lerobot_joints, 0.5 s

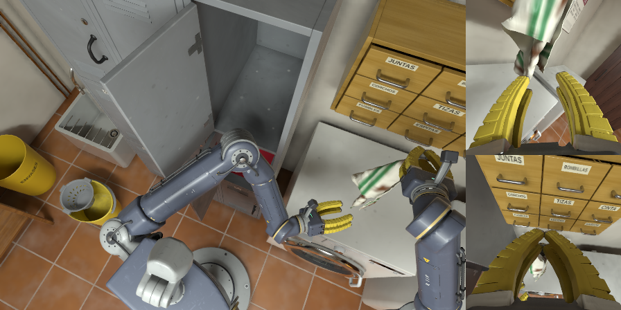R joints 103 49 -48 100 -143 108 -3, 652 -316 1521, 85 23 -47, 26 -97 0, 0. L joints 117 -18 -129 111 31 -90 -159, 546 -290 1166, 77 -63 -7, -51 -68 53, 48. Camera 131 -128 2229, 31 25 -92, 60 -80 -1
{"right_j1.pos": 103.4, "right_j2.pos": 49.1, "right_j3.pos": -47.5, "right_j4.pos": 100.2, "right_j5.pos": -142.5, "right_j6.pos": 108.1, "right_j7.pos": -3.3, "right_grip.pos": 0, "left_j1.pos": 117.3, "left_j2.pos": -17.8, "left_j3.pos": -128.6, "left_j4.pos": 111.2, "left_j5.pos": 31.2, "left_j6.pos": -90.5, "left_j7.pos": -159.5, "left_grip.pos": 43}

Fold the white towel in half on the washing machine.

{"right_j1.pos": 103.4, "right_j2.pos": 49.1, "right_j3.pos": -47.5, "right_j4.pos": 100.2, "right_j5.pos": -142.5, "right_j6.pos": 108.1, "right_j7.pos": -3.3, "right_grip.pos": 0, "left_j1.pos": 116.9, "left_j2.pos": -19.6, "left_j3.pos": -129.3, "left_j4.pos": 105.8, "left_j5.pos": 31.0, "left_j6.pos": -86.5, "left_j7.pos": -160.8, "left_grip.pos": 38}
